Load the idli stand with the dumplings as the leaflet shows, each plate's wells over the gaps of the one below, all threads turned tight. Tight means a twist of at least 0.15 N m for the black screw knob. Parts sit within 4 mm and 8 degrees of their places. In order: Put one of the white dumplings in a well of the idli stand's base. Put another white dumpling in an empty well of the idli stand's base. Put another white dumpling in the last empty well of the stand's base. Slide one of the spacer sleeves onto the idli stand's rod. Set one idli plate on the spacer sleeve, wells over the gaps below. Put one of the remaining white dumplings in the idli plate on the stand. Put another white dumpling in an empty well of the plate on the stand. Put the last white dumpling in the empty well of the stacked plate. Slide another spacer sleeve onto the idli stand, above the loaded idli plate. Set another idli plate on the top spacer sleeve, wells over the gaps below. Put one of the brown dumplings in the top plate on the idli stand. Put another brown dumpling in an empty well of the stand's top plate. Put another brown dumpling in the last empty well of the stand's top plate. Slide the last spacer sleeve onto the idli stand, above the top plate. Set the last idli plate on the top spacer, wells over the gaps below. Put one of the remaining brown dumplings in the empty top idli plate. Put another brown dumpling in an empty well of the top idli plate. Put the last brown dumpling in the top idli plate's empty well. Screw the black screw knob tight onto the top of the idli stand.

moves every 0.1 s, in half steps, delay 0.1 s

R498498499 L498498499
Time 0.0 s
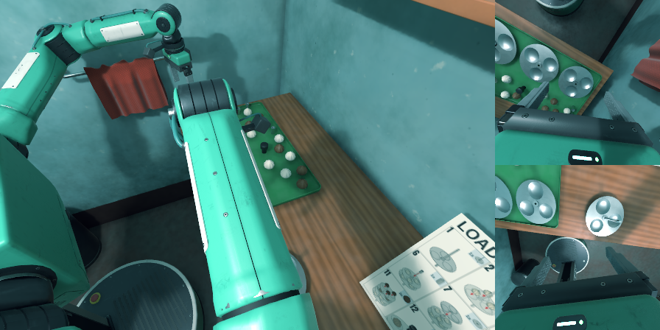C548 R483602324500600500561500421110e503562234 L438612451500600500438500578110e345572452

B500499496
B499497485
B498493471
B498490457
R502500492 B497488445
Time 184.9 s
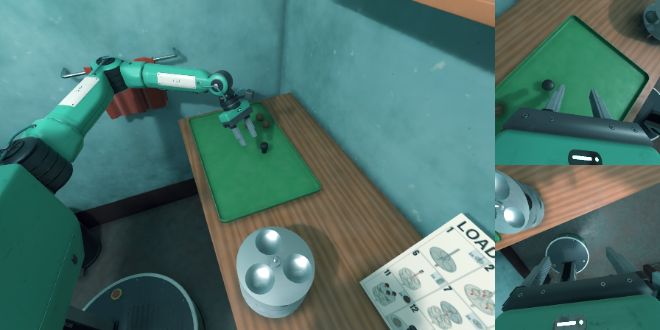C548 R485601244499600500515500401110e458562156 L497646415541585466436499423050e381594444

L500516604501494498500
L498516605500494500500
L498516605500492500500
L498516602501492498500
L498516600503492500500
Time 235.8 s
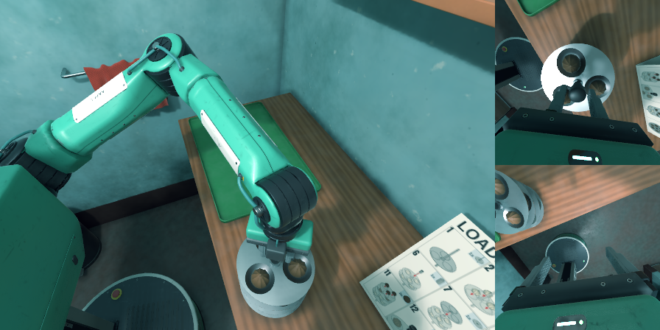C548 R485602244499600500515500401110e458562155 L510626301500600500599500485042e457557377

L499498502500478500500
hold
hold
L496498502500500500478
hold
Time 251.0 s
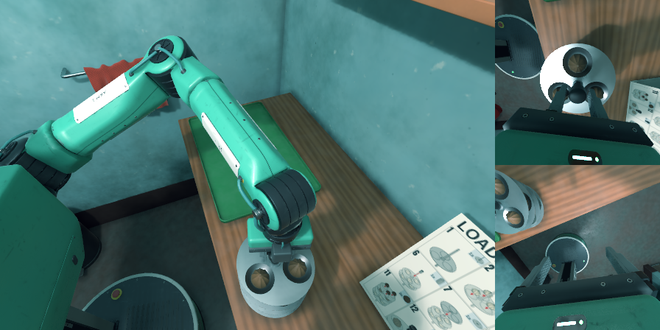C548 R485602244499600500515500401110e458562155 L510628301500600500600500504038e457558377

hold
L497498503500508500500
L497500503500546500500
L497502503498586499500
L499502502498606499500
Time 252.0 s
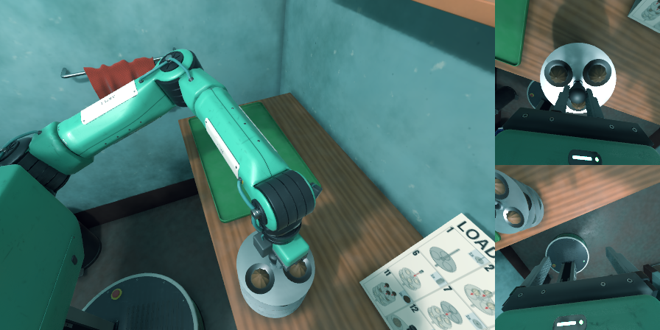C548 R485602244499600500515500401110e458562155 L510628301500600500544500410031e460567380

L499508502499610502500
L499508502499610502500
L500508500499610502500
L500508500499610502500
L498508499499610502500
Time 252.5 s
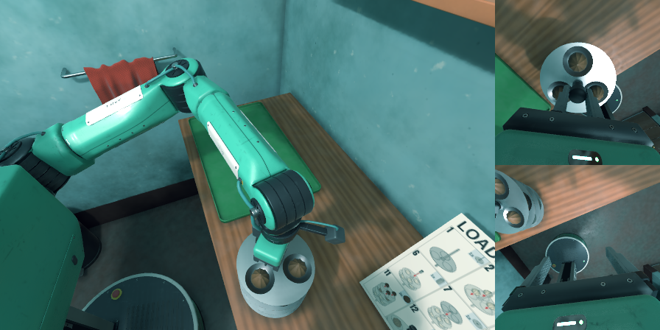C548 R485602244499600500515500401110e458562156 L510628301501600500446501416031e461572381

L498508499500610503500
L498508499500610503500
L497508500500610503500e505516497
L497508500500610503500
L497508500500610503500
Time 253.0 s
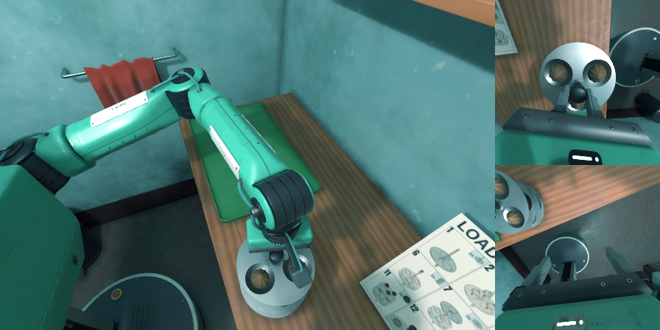C548 R485602244499600500515500401110e458562156 L510628301501600500400501503031e462577382

L497508500500610503500
L496508499500610503500
L496508499502610501500
L496508499502610501500
L496508499502610501500e505512494
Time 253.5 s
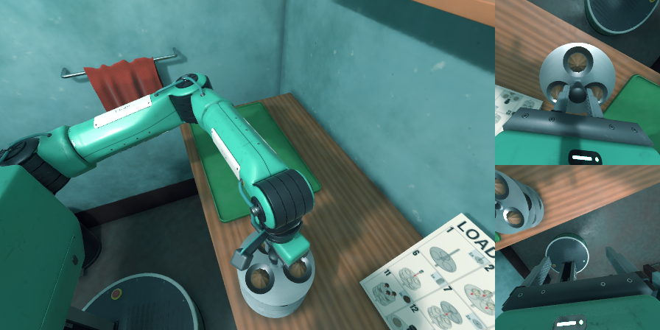C548 R485602244499600500515500401110e458562156 L510628301501600499451501587031e463581382

L497508500502610501500
L497508500502610501500
L496508502502602501500
L496508502502564501500
L496508502503524500500
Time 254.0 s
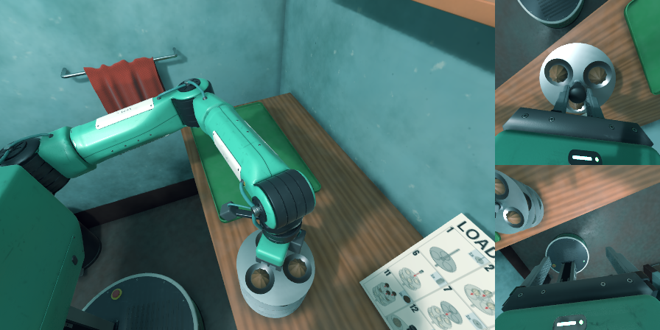C548 R485602244499600500515500401110e458562155 L510628301500600499548501588031e463584382

hold
hold
L496504502502500501511
hold
L496500502
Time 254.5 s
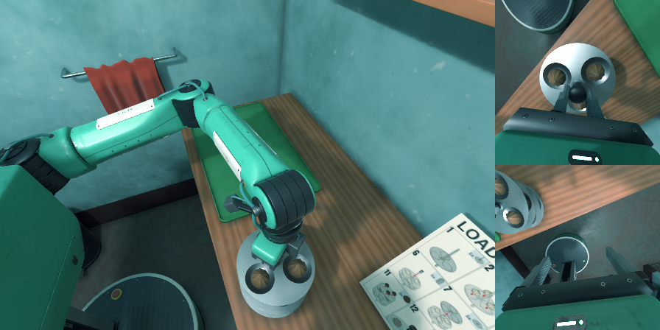C548 R485602244499600500515500401110e458562155 L510628301500600499557501582034e463584382

L497494500501494498500
L497494500501456498500
L499496502500416500500
L499498502500398500500e497486500
L497500503500396500500
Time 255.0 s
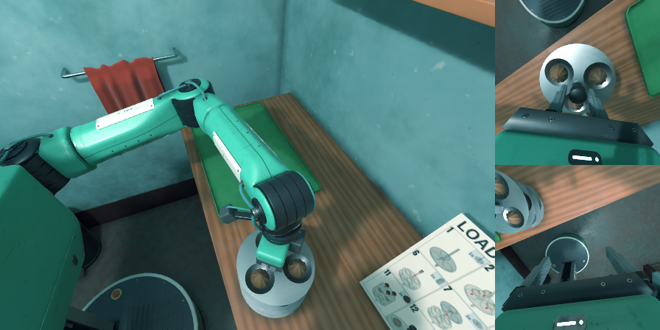C548 R485602244499600500515500401110e458562155 L510628300500600500528500596042e463583382

L496498502500396500500
L497498500501396498500
L499498502501396498500
L499498502500396500500
L497498503498394499500
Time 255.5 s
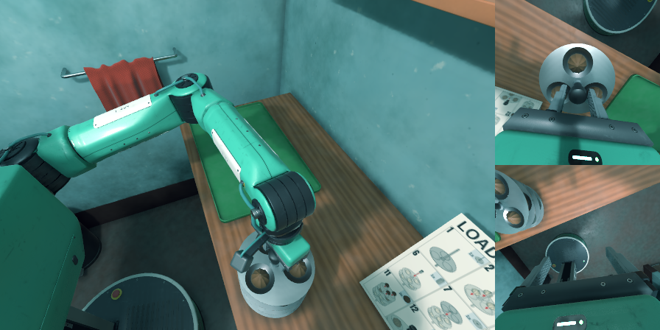C548 R485602244499600500515500401110e458562155 L510628301500600500435500576042e463580382

L496498502500394500500e497482497
L496498502500396500500
L498498499501396498500
L499498502501396498500
L499498502500396500500
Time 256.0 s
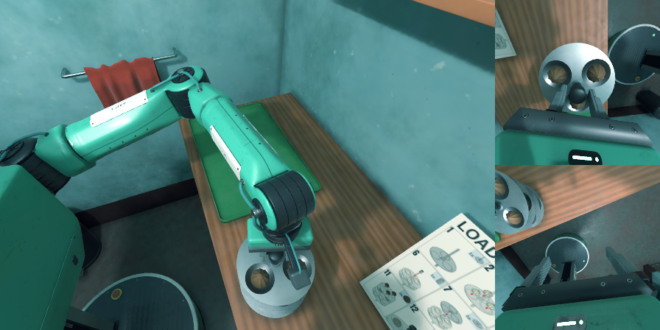C548 R485602244499600500515500401110e458562155 L510628300500600500401500487042e462576381

L497498503498396499500
L496498502500396497500
L496498502501396498500
L497498500500396500500e498478490
L499498502500396500500
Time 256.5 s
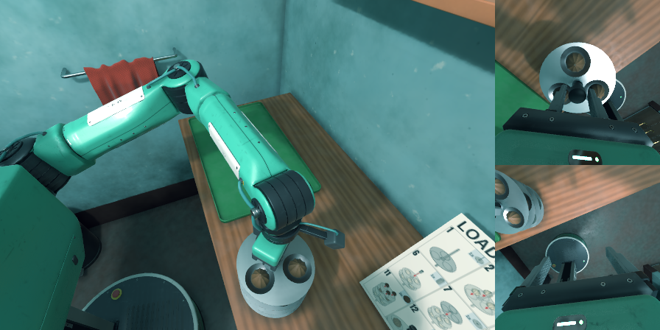C548 R485602244499600500515500401110e458562155 L510628301500600500456500410042e461572381

L499498502500394500500
L499498502500396500500
L496498502500396500500
L497498503501396498500
L497498500501396498500
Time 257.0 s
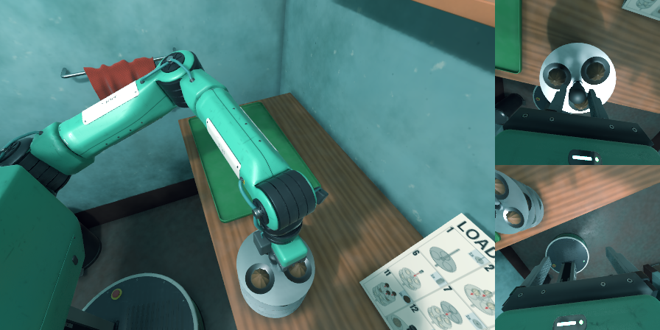C548 R485602244499600500515500401110e458562155 L510628301500600500551500414042e459566380

L497498500500396500500
L499498502500402500500e493476489
L497498503500438500500
hold
L497498500500498500500
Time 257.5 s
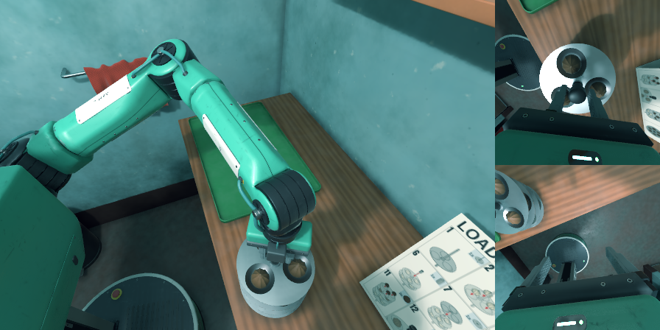C548 R485602244499600500515500401110e458562156 L510628301500600500598500482042e458560378

hold
L499500502500500500478
hold
hold
hold
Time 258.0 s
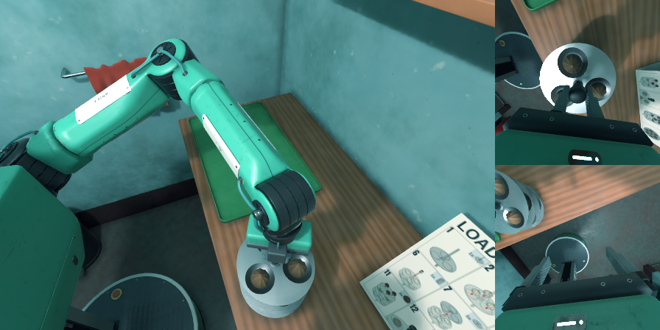C548 R485602244499600500515500401110e458562156 L510628300500600500599500483031e458560378

L497498503500508500500
L497500503500546500500
L497500503500584500500
L499502502500602500500
L499504502499606502500
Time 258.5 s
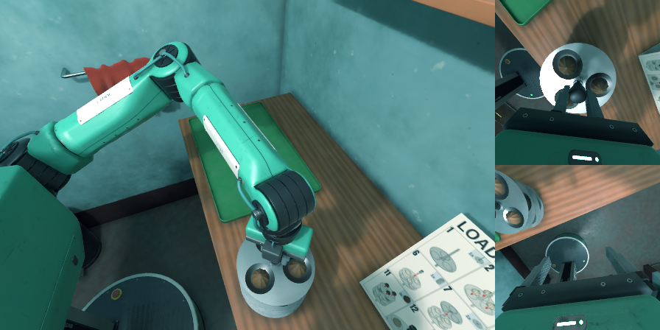C548 R485602244499600500515500401110e458562155 L510628301500600500588500452031e458562379

L499506502499606502500
L499506502499606502500
L499506502499606502500
L499506502499608502500e506520502
L499506502499608502500
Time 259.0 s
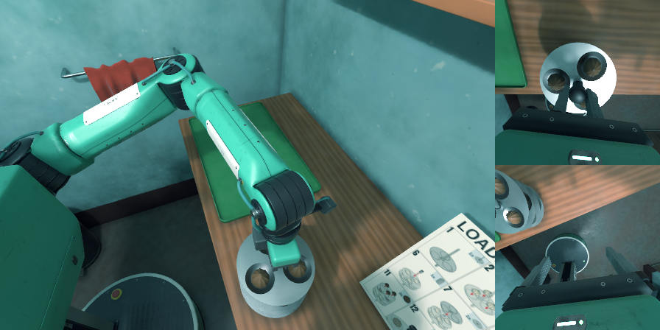C548 R485602244499600500515500401110e458562156 L510628301500600500507500400031e460569381

L500506500499606502500
L500506500499606502500
L498506499499606502500
L498506499499606502500
L498506499500608503500
